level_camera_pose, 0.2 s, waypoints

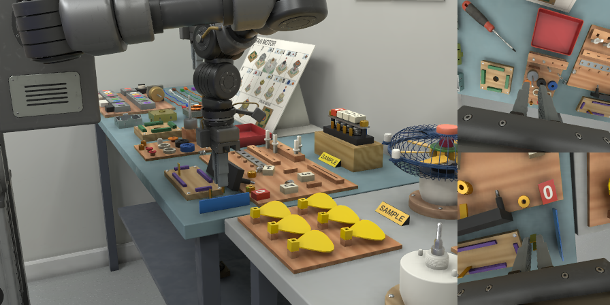R -29 376 1083, 0 100 0, 37 0 -93, 11. L -95 200 1569, 0 100 0, 37 0 -93, 17. Base. Camera 1274, -1 28 96, 100 3 0
R493594521500600500537500407011 L476550642500600500537500407017 B500500500

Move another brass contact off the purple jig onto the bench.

R493596521500600500537500407000
